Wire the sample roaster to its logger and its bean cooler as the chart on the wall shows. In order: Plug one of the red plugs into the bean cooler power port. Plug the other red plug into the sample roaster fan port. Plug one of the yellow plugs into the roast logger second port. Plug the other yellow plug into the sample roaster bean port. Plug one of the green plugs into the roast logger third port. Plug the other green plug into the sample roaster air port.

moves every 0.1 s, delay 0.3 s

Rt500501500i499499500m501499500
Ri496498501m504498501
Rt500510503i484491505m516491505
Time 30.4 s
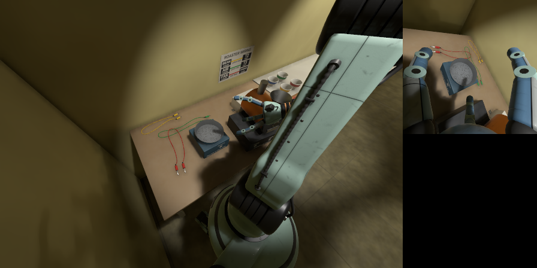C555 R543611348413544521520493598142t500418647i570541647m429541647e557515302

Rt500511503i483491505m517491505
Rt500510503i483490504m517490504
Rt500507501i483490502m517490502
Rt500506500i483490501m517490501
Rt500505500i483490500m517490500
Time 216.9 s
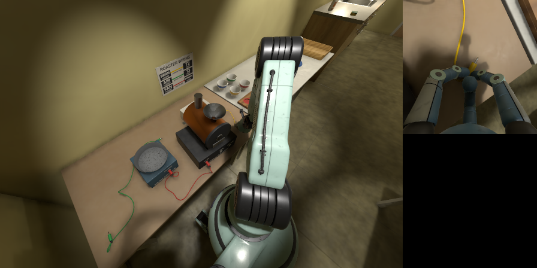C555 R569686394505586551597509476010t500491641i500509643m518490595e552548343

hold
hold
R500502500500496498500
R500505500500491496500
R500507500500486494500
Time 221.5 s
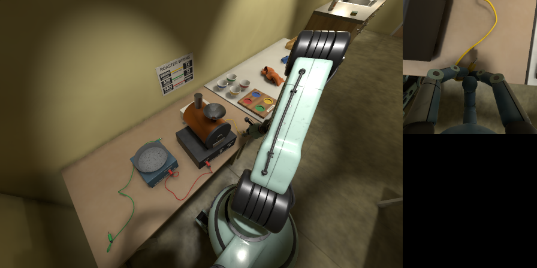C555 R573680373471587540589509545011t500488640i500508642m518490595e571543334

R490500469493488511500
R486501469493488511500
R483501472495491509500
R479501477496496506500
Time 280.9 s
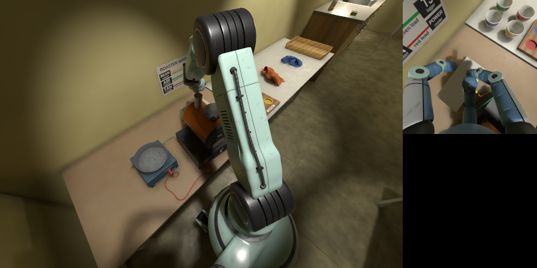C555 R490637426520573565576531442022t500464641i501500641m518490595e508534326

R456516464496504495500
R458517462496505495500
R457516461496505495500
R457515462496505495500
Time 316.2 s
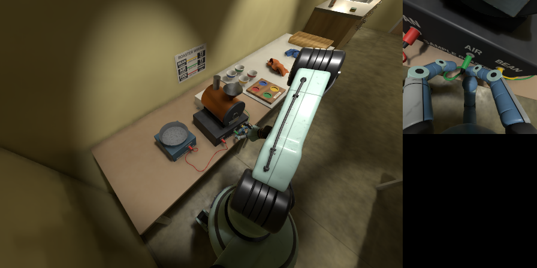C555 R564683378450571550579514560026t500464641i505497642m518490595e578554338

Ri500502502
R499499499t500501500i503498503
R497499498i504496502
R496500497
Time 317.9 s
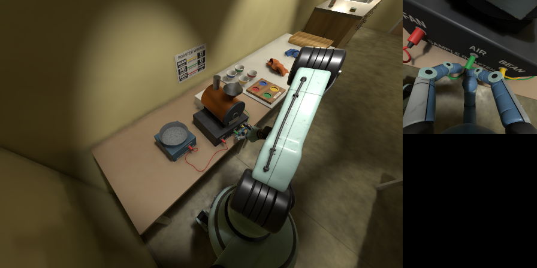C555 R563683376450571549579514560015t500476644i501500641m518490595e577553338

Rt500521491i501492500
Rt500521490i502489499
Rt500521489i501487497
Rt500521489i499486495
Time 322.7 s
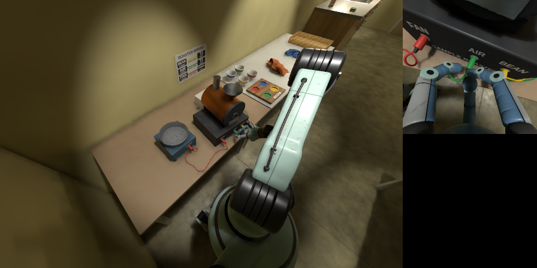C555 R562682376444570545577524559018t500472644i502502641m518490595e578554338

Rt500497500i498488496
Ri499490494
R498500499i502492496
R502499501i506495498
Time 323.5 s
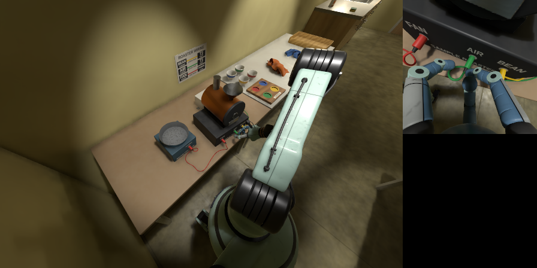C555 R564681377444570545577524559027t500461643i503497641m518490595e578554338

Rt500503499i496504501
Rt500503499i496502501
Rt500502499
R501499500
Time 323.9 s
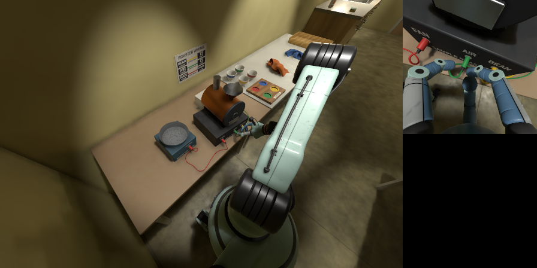C555 R566676378444570545577524559025t500462642i503499641m518490595e578550335

R506492501501500499500t500501499
R512484502503501497500
R518476503505501494500
R524469505506501491500
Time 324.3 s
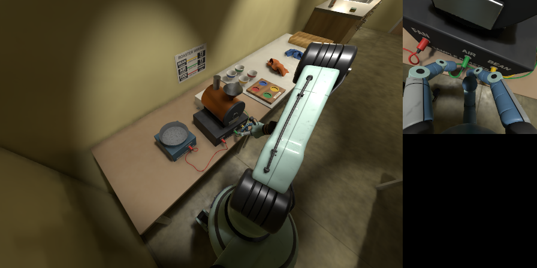C555 R568674378445570545577522559022t500464641i501500642m518490595e578549334

R527464508508501489500
R527462511508502490500
R527462517505501493500
R526462524
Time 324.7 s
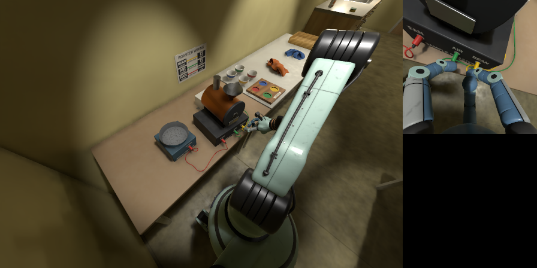C555 R579660381456572554581505559022t500465641i501500642m518490595e576538326

R523464531501499500500
R522465535502499501500
R521466535502499501500
R520467534501499501500
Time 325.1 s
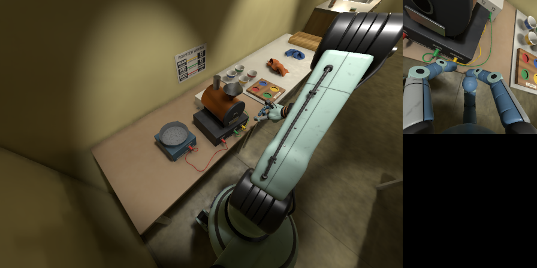C555 R589645390459572556581500559022t500465641i501500642m518490595e573532321

R518470531501499501500
R515475526
R511482520
R507489513501499500500
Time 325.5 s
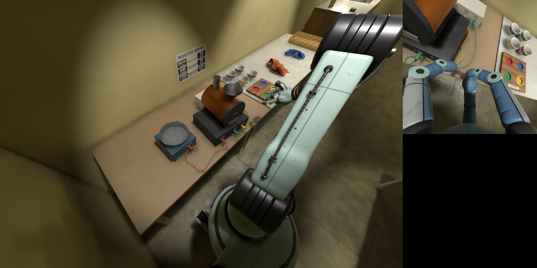C555 R597630405456570556579501561022t500465641i501500642m518490595e575533322

R504494507
hold
hold
hold
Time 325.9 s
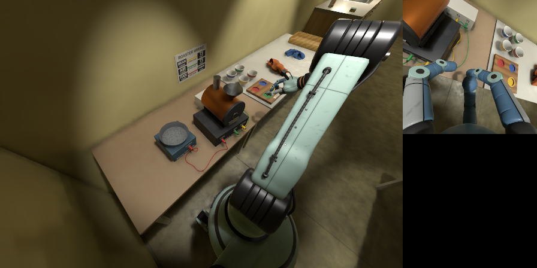C555 R601624411456570556579500562022t500465641i501500642m518490595e576536323

Rt500482505i533519506m473516539
Rt500474505i551530506m430540552
Rt500465504i557533505m421545545
Rt500473502i539523501m435538517
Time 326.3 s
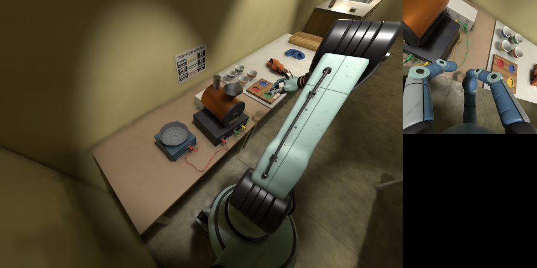C555 R601624411456570556579500562026t500461642i506503644m516491603e576535323

Rt500483501i524514498m464521499
Rt500491500i514508496m484510496
Rt500494499i509505497
Rt500497499
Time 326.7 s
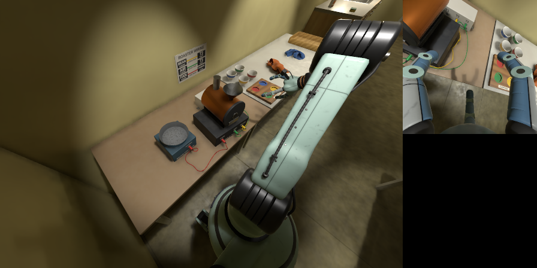C555 R601624411456570557579500561136t500423648i564537649m433538648e576535323

Rt500498500
Rt500499500
hold
hold
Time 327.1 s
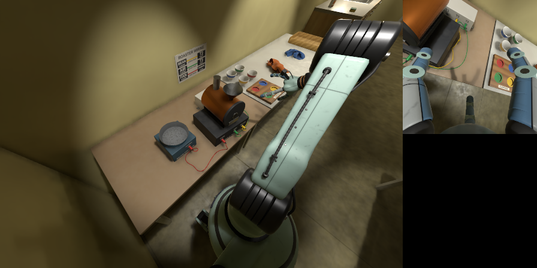C555 R601624411456570557579500561142t500419647i571541646m429541646e576535323

hold
hold
hold
hold
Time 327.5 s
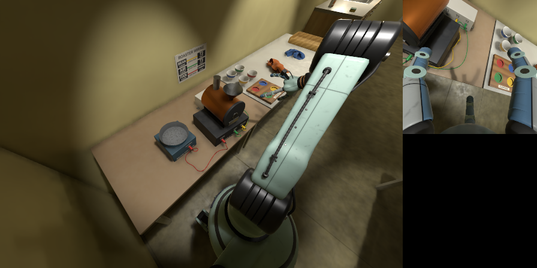C555 R601624411456570557579500561142t500418647i571541646m429541646e576535323

hold
hold
hold
hold
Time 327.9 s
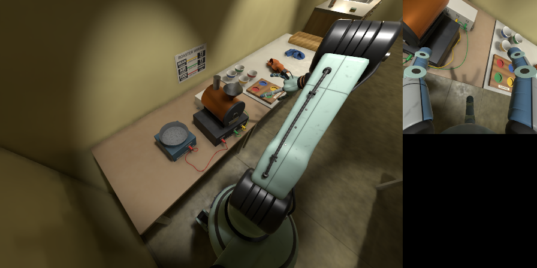C555 R601624411456570557579500561142t500418647i571541646m429541646e576535323

done
